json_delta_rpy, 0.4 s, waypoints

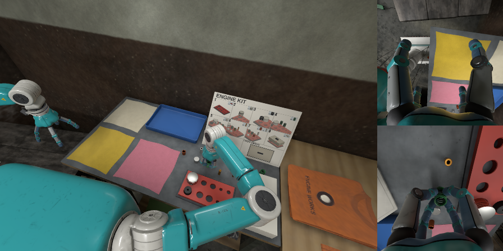R 438 -402 50, 0 0 -100, -58 82 0, 18, tips 0 -15 123, 16 0 123, 0 17 123, -16 0 123. L 343 268 203, 0 0 -100, 71 70 0, 126, tips 0 73 123, 73 0 123, 0 -73 123, -73 0 123. Base. Camera -24 -373 782, 68 12 -72, 20 -98 3

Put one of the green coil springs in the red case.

{"right": {"position": {"x": -36.2, "y": 4.2, "z": 27.8}, "grip": 0.03, "thumb": {"thumb_x": 0.0, "thumb_y": 8.6, "thumb_z": -4.2}, "index": {"index_x": -13.7, "index_y": 0.0, "index_z": -6.2}, "middle": {"middle_x": 0.0, "middle_y": -12.4, "middle_z": -5.4}, "ring": {"ring_x": 13.2, "ring_y": 0.0, "ring_z": -6.1}}, "left": {"position": {"x": -0.1, "y": 0.0, "z": -0.2}}}
